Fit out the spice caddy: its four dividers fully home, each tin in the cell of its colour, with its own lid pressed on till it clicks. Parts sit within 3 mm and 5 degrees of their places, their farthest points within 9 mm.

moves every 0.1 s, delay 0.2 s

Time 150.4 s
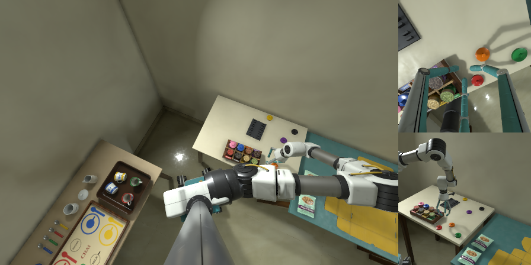C569 R625763301500600499509499400032t500477699i519511699m481511699e631616252

R527522486
R513516493500503499500
R504508498500501499500
hold
hold
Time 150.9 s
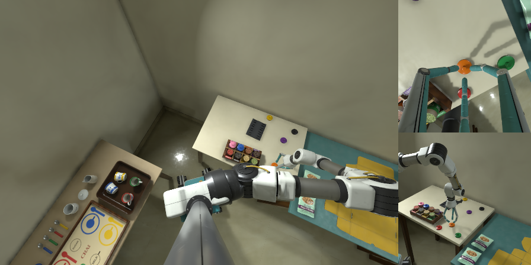C569 R639772294499600500500500400032t500477699i519511699m481511699e632621248

hold
hold
hold
R497499502
hold
hold
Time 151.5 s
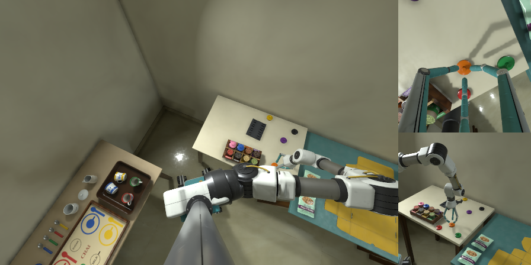C569 R639772294500600500500500400032t500477699i519511699m481511699e632621249

hold
hold
R498505500t500504500i497498500m503498500
R498512500
R498516500t500504500i497498500m503498500
R499515500t500504500i497498500m503498500
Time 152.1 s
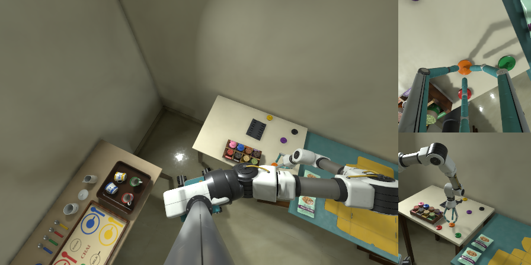C569 R639772294500600500500500400030t500478699i518511699m482511699e633621249

R499510500t500504501i497498501m503498501
R499506501t500504500i497498500m503498500
R499503500t500505500i496498500m504498500
Rt500505500i496498500m505498500
Rt500505500i496498500m504498500
